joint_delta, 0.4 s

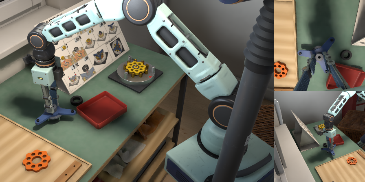R joints -21 48 15 75 -12 59 -1, 550 298 71, 0 0 -100, 61 -79 -1, 27. Torso joints 272. Base. Camera -346 660 903, 59 -50 -63, -62 -78 4

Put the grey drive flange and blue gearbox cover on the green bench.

R500505499502499492500473 B500500500
